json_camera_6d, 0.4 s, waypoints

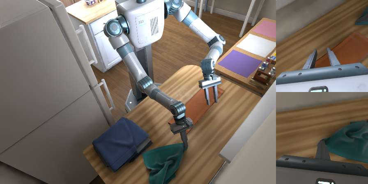R 296 326 1100, 27 89 36, -93 33 -13, 0. L 497 67 1184, 25 92 31, -96 28 -8, 45. Base. Camera 1882, -12 -63 -76
{"right": {"position": [0.296, 0.326, 1.100], "rotation": [0.238, 0.303, -0.923, -0.934, 0.333, -0.131], "gripper": 0.000}, "left": {"position": [0.497, 0.067, 1.184], "rotation": [0.162, 0.278, -0.947, -0.956, 0.284, -0.080], "gripper": 0.045}, "base": [0.000, 0.000, 0.000]}

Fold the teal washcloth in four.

{"right": {"position": [0.309, 0.324, 1.104], "rotation": [0.239, 0.306, -0.921, -0.932, 0.337, -0.130], "gripper": 0.000}, "left": {"position": [0.496, 0.068, 1.183], "rotation": [0.160, 0.280, -0.947, -0.956, 0.285, -0.077], "gripper": 0.045}, "base": [0.000, 0.000, 0.001]}
